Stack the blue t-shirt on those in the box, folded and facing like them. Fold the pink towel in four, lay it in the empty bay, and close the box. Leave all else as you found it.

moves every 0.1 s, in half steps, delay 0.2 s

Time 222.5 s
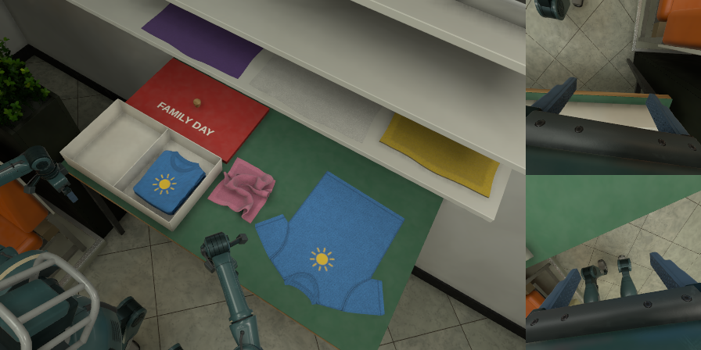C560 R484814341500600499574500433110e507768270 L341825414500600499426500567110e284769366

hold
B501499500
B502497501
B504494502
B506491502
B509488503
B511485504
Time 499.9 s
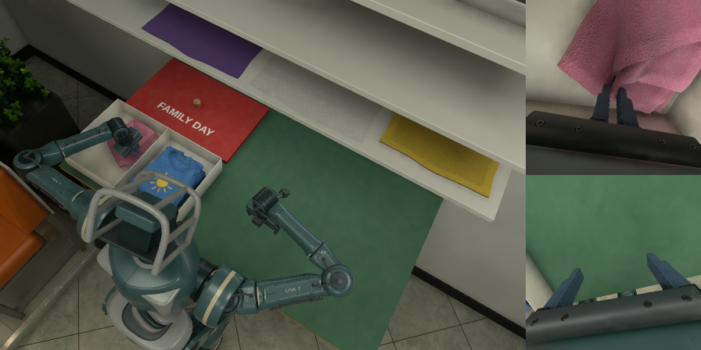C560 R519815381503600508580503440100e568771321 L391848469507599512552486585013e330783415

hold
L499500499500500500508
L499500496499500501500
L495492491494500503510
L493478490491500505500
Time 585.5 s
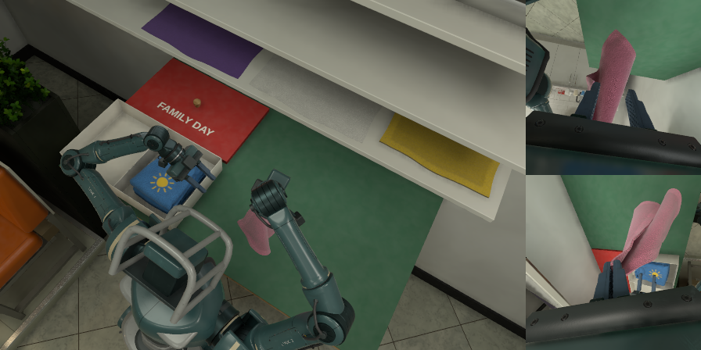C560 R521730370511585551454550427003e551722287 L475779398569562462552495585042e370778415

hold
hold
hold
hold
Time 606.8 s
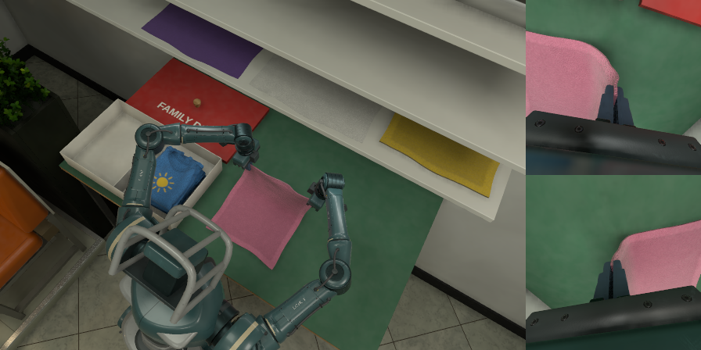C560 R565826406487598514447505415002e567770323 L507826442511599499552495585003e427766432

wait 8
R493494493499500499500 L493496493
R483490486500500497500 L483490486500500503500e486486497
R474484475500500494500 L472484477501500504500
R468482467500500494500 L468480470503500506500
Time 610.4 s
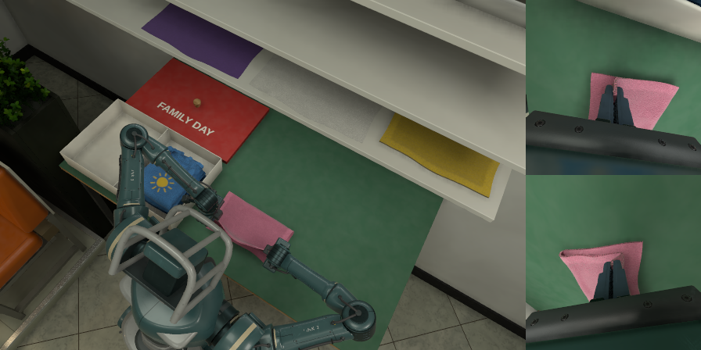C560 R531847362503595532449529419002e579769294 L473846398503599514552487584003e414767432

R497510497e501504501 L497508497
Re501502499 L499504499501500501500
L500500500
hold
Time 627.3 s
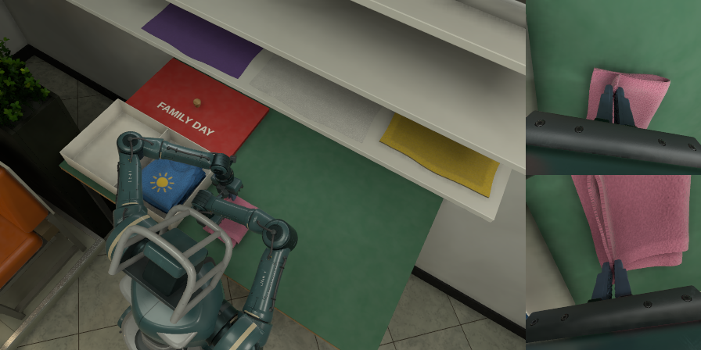C560 R472847392506600505585498447006e529765351 L491847420518598488583479449005e408780433

R499502501
hold
hold
R497500500500500500508 L499498501500500500510
R496498501500500500517 L496498501500500500518
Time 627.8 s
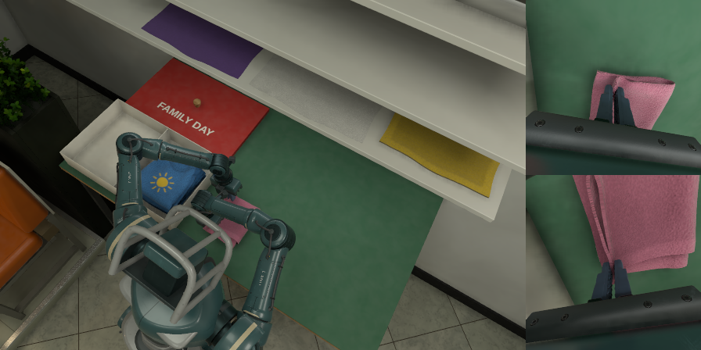C560 R472849393506600504585497447006e527767351 L490849421518598488583478449005e407781433

R493496504501500501500 L493496504
R491496505503500503504 L491496505503500503507
R489496508504500507500 L489496508504500507500
R483494511507500510500 L483496511507500510500
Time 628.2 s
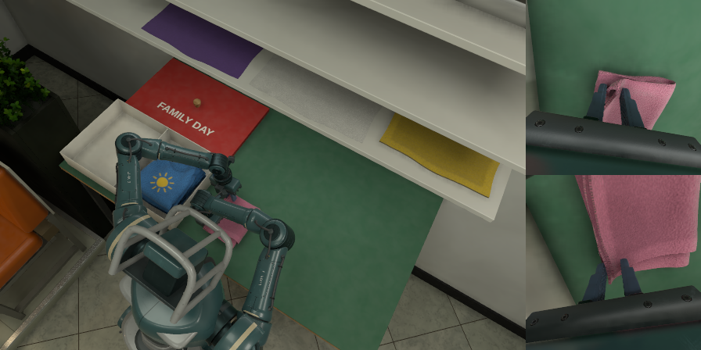C560 R471848393505600505585498447023e527767352 L489849421518598488583478449023e406781433

R480492514507500513500 L479492512510500516500
R479486512507500513505 L479486512512500519505
R484472510507500510500 L487472510512500519500
R494458503507500507503 L493460504510500516503e523470500
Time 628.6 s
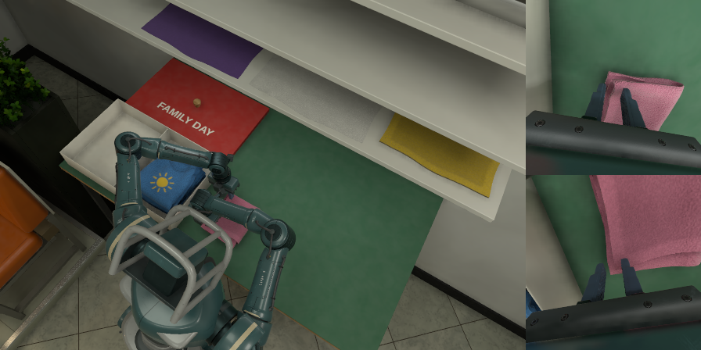C560 R467847395499600509585506447025e528767351 L486847423511599493584487448025e407779433

R509456495 L500458500507500510500e518470499
R521456485499502501506 L506466497503500506506
R537450475497504500500 L513468493501500504500
R547444468499504499500e542454465 L516466490501500504500
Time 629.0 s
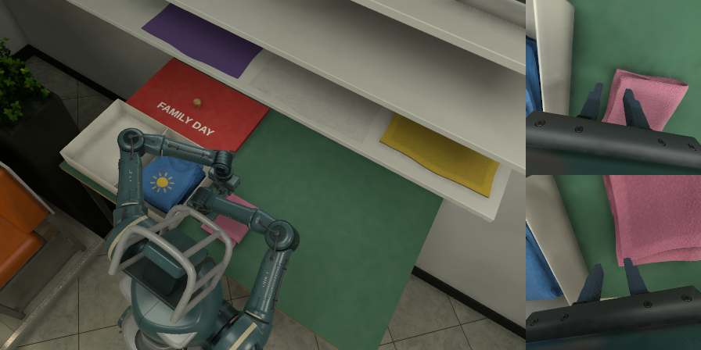C560 R466840396493599513584513448033e531764349 L484840424500600500585500447033e411774433

R533464477e529468475 L511476492
R511488492499502499500
R500500500 L499500501500500500500
hold
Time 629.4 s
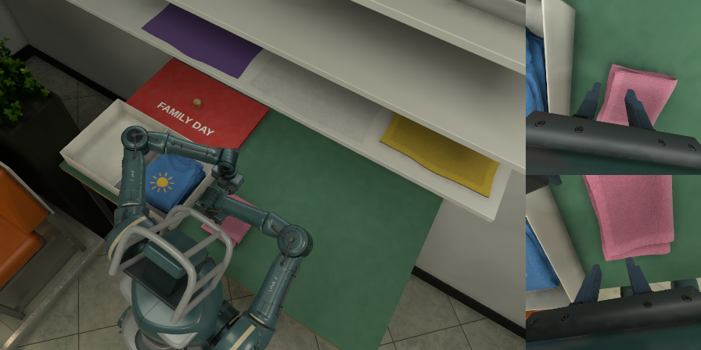C560 R474830391494599512583512445039e539757344 L487834423497600501585503447039e415771433

R504498496500500500505 L503500497501500501505
R529486478500502500500 L510498490503500503500
R557472459500504500505 L519494482503500506504
R572470445500504497500 L526492475503500506500
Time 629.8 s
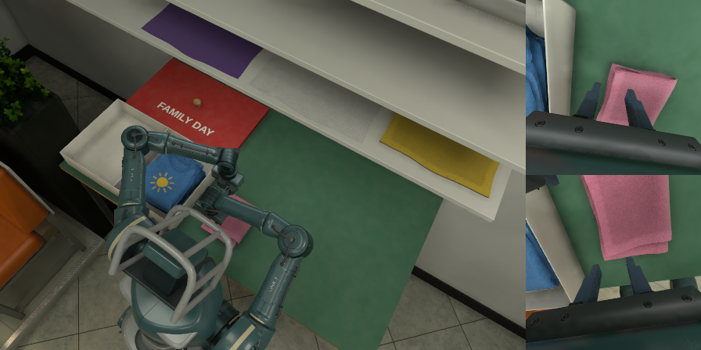C560 R474830390494599512583511445044e539757343 L487834423497600501585504448042e415771433

R573474441500504497505 L529494472503500506503
R572478439499504499500 L529496472504500504500
R573480441497506497505e559486429 L529496472504500504500
R573484441e552484425 L529498472503500506500
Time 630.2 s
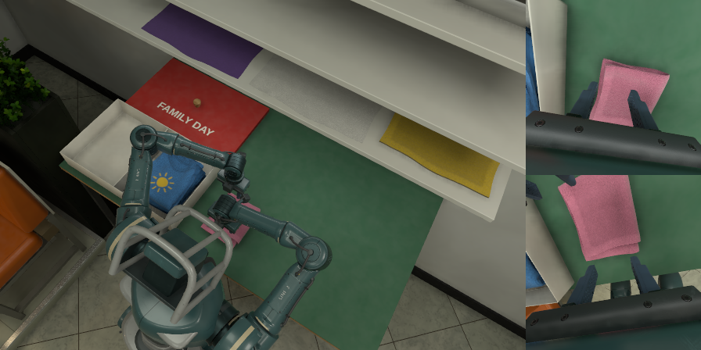C560 R488824380496599512581511442054e552753332 L492832418493600504585508448049e423769433

R575486442499504496506 L529498472503500506505
R576486443499506496500 L526500469504500507500
R577488445497506497506 L523502466505500509500
R579490446496504496500 L520504464505500509500e553488483
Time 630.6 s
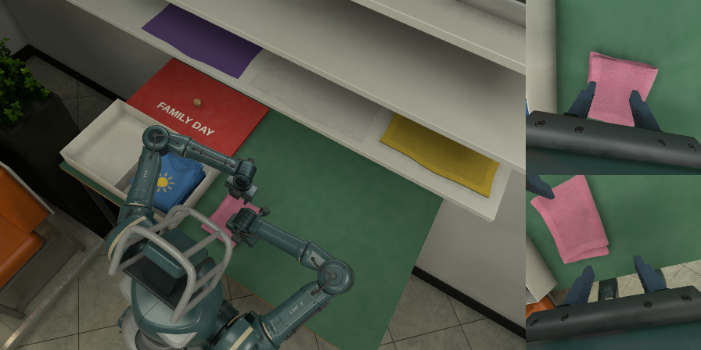C560 R504820367498599512579509440065e564750316 L498832412489599506584513448054e433767431

R580490448496504496507 L518506461505500509504
R580490448496506496500e527510410 L516508459505500509500
R582490449496506496509e520510408 L515510458505500509500
R582492449497506494500 L513514459505500509500
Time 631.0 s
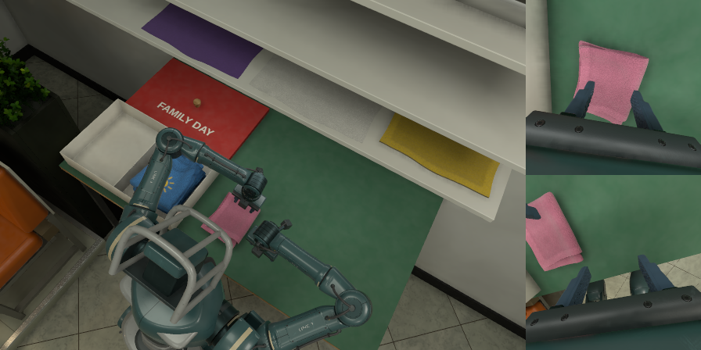C560 R521817356500599510577506437078e573752297 L502832404482598511583521449058e445766428

R582494449499506496509 L513520462505500509503
R572494456499508499500 L513530468507500510500
R559496463499508499504 L510540476505500511500
R544498474499506499500 L506538483505500509500
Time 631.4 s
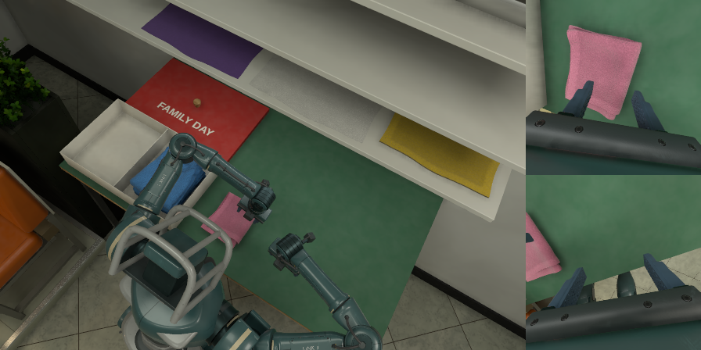C560 R538815345503600509574503433096e577757276 L506835396476596515582528450061e455766423

R530498482500504500500 L504528490503500506500
R514500492 L503514494
R503500497
hold
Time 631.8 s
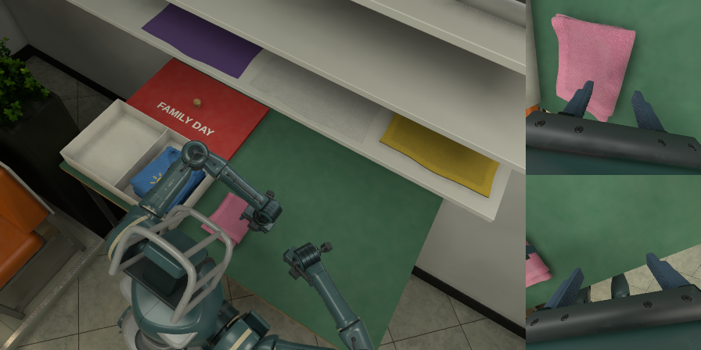C560 R548815338504600508571503430100e578762265 L507843392469593518579536451061e463770420

R500500500
L500502500
L496514501
L490526501
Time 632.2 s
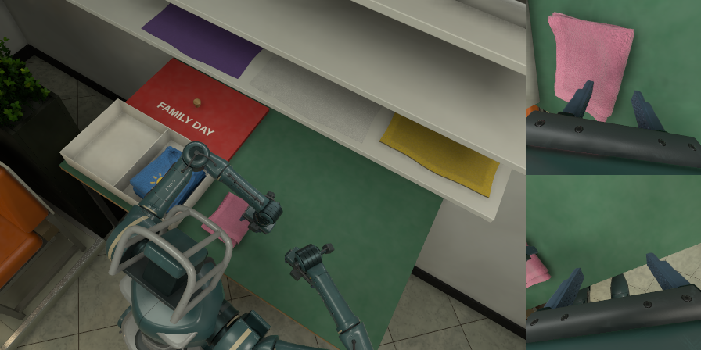C560 R549815338504600508571503430100e578762265 L507843392469593518579536451061e464771419

L493530501
L497528500e504508499
L500522500
L501516501
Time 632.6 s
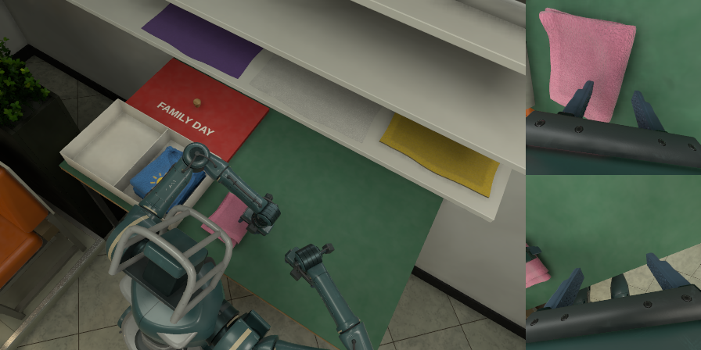C560 R549815338504600508571503430100e578762265 L506849392469593518579536451061e463773420

L500512500
L500508500
hold
hold
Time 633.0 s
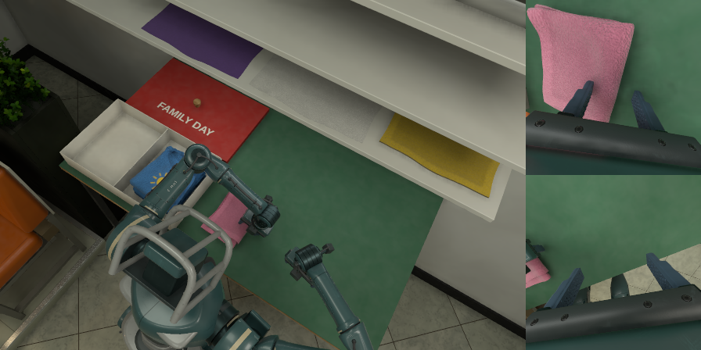C560 R549815338504600508571503430100e578762265 L506852392469593518579536451061e464775420

L499504501500500500494
L494506503500500500488
L493504504
L491504505500500500493
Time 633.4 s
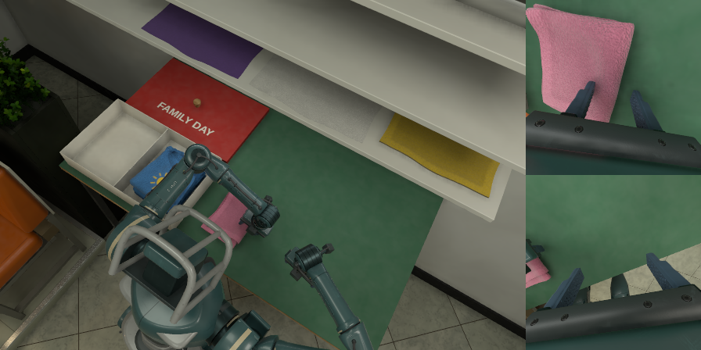C560 R549815338504600508571503430100e578762265 L506852392469593518579536451052e464775420

L491504505
L493502504501500501493
L493504504
L494504503503500503493
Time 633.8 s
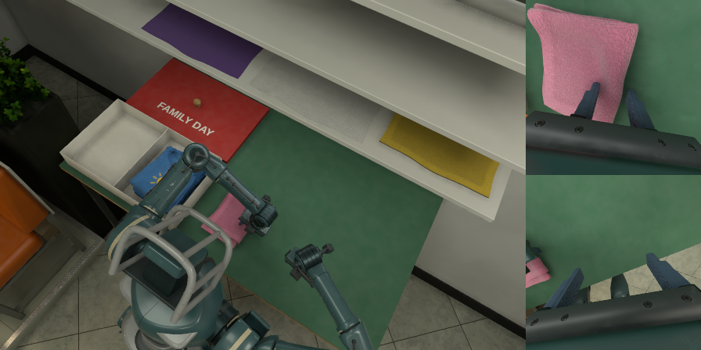C560 R549815338504600508571503430100e578762265 L504853393470594518580535451038e463775421

L493502504505500509500
L494500506508500514493
L493500504511500520500
L493502504512500521492
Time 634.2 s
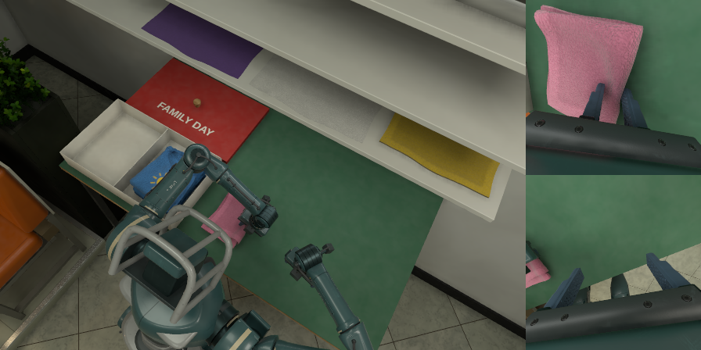C560 R549815338504600508571503430100e578762265 L503853394465591521578541452025e463775420

L491502505515500524500
L493502504515500524500
L494502503510500516500
hold
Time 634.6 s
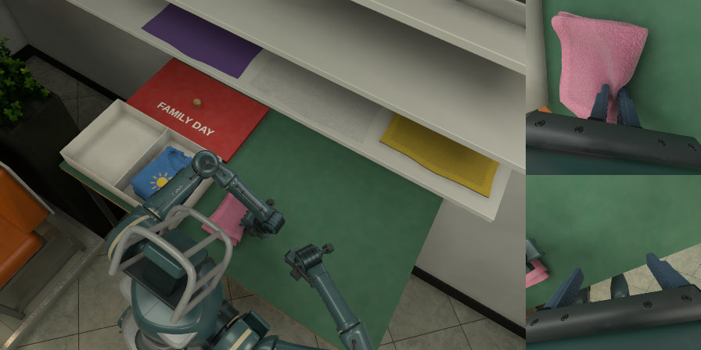C560 R549815338504600508571503430100e578762265 L502853394451582530570557457016e470776415

hold
L497504503501500501492
L497504503501500501492
L497504503500500500492
hold
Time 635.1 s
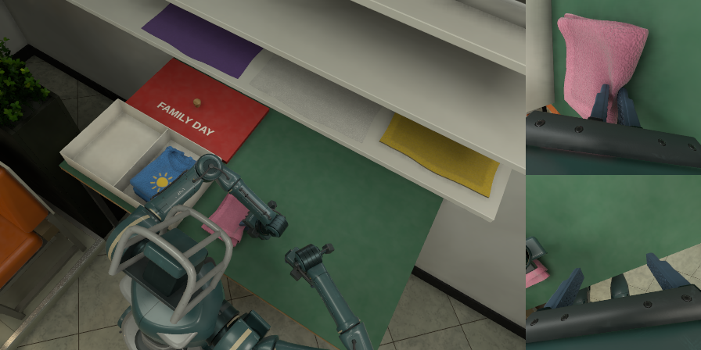C560 R549815338504600508571503430100e578762265 L502853394448579532567561458015e473777413

hold
hold
L497502503501500501493
L497502503501500501495
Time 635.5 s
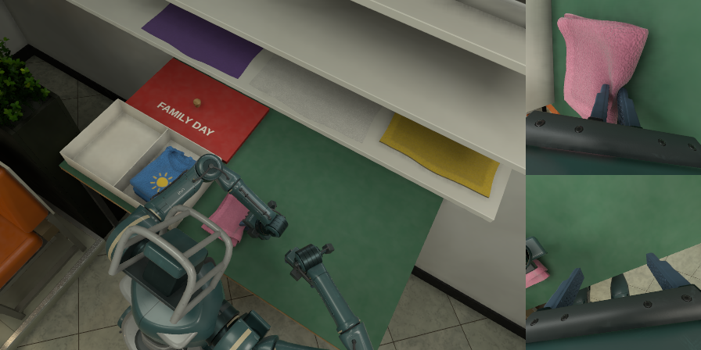C560 R549815338504600508571503430100e578762265 L502853394448579532567561458013e473777413

L497504503500500500495
hold
hold
hold
L497494503
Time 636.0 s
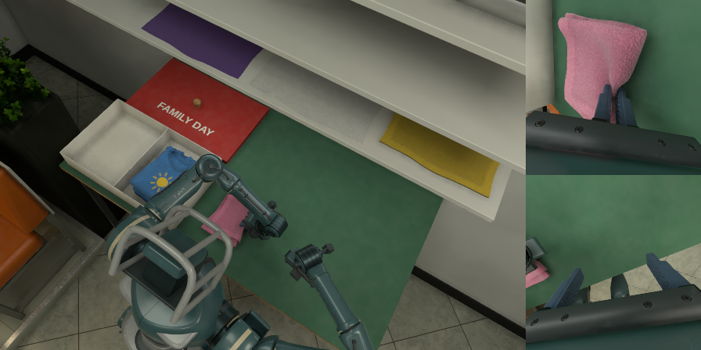C560 R549815338504600508571503430100e578762265 L502853394448579532567561459009e473777413

L497482503499500499500
L496470504496500496500e484470510
L497460503496500493500e479464512
L496454501497500494500
L494452503496500496500
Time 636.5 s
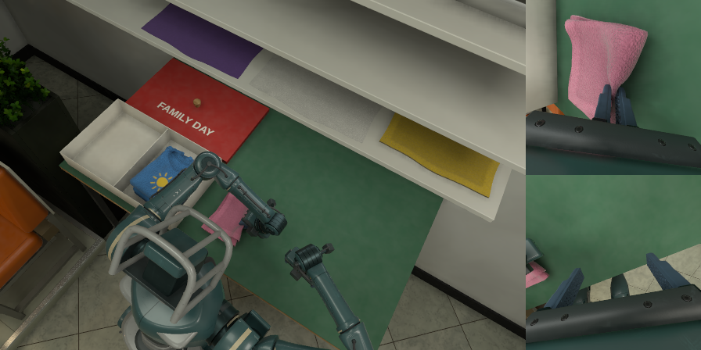C560 R549815338504600508571503430100e578762265 L501849395449580531568560458009e471774414

L493452504494498494500e472454511
L491454505495494491500e470446507
Re499492501 L489456505495492489500e464456509
L486458505495492489500e460468516
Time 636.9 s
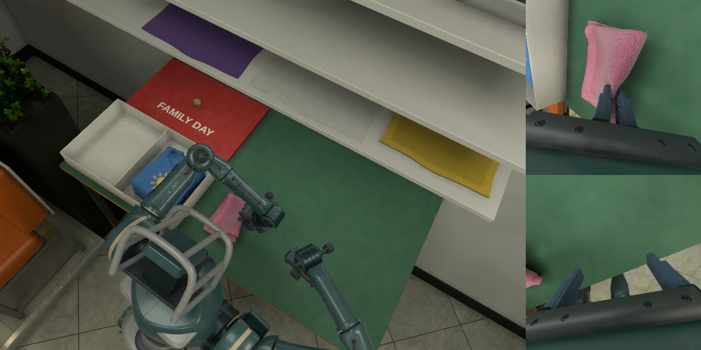C560 R549815338504600508571503430100e578762265 L500839396453583528571555456009e466767416

L484458507493492490500e454472519
L484460510493492490500
L484466510495494491500
L486470508496494493500
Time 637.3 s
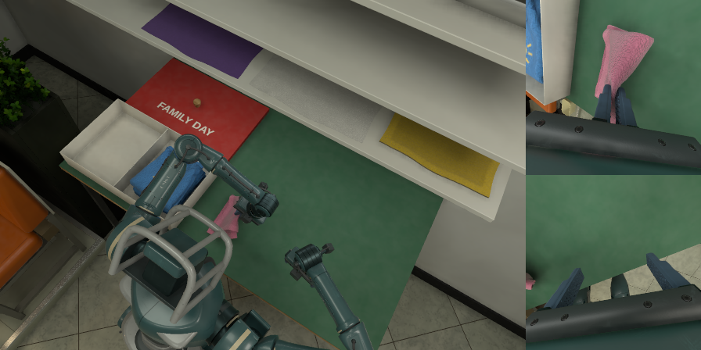C560 R549815338504600508571503430100e577761265 L497830397458588522578547458008e458758419

L489478505497496494500
R500500500 L493486504499498496500
L497494503
hold
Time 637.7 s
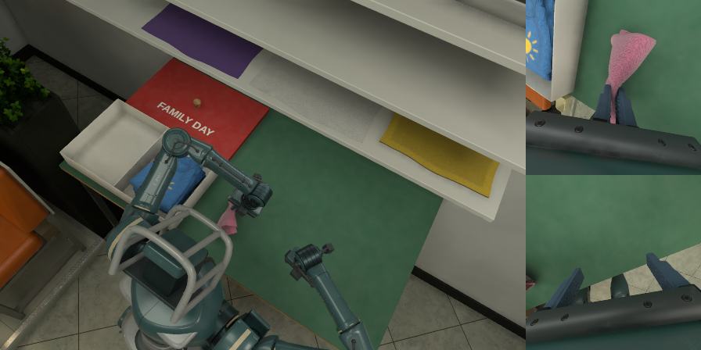C560 R549815338504600508571503430100e577761265 L494824398462591518582542460008e450755422

L500500500
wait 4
R500492500e500492503 L500492500e500492500
R500480500e500478503 L500480500499498499500e500478500
R500466500e500464503 L500466500e500464500
